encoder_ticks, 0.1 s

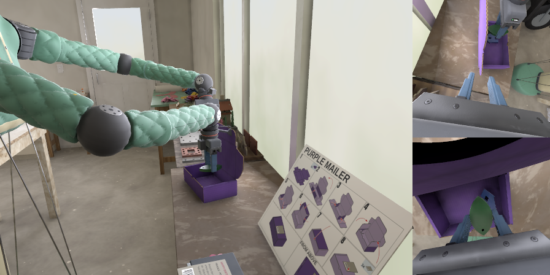R joints 64 14 -84 77 66 -84 42, 823 89 110, 0 0 -100, 35 -94 0, 47. L joints 67 56 -80 91 101 -61 -54, 831 313 217, 7 -50 -87, -99 -15 1, 31. Torso joints 867. Base. Camera 779 -999 560, 3 96 -29, 100 -4 -4
2782,2208,1097,2923,2794,1092,2526,47,2815,2681,1132,3083,3201,1350,1436,31,867,0,0,2048

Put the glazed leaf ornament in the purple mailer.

2779,2160,1093,2898,2784,1089,2550,37,2815,2680,1132,3083,3201,1350,1437,31,867,0,0,2048
